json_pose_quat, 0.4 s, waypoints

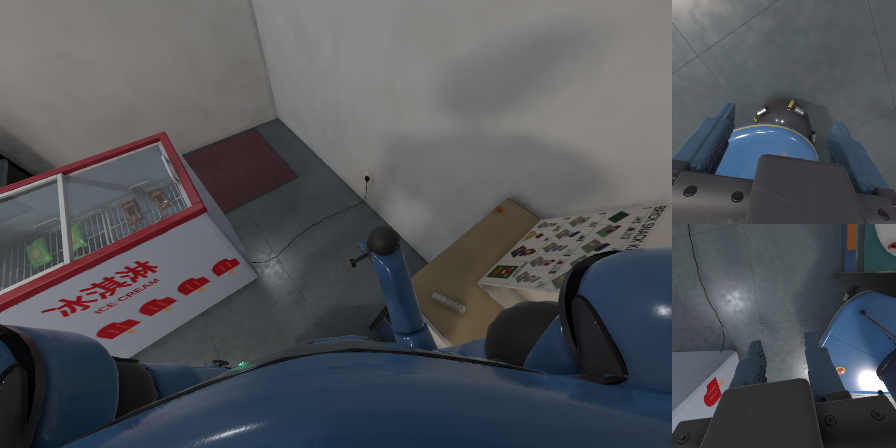R 398 -159 887, 24 -4 -97, -82 -54 -18, 40. L 121 452 502, 0 0 -100, 98 -18 0, 94. Base. Camera 99 -8 1582, 54 -6 -84, -11 -99 0
{"right": {"position": [0.398, -0.159, 0.887], "rotation": [0.040, -0.870, 0.479, -0.113], "gripper": 0.040}, "left": {"position": [0.121, 0.452, 0.502], "rotation": [0.000, 0.767, 0.642, 0.000], "gripper": 0.094}, "base": [0.000, 0.000, 0.000]}

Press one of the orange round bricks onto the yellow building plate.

{"right": {"position": [0.453, -0.264, 0.887], "rotation": [0.020, -0.745, 0.660, -0.091]}, "left": {"position": [0.121, 0.452, 0.501]}}
